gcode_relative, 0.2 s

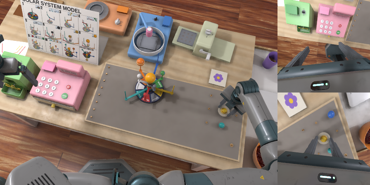R 425 -665 52, 0 0 -100, -79 -61 0, 48. L 493 246 305, 0 0 -100, 0 -100 0, 128. Base. Camera 83 -232 1177, 37 -1 -93, -4 -100 -1

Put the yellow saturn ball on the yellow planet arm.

T1 G91 G1 X0.1 Y-0.2 Z-1.6
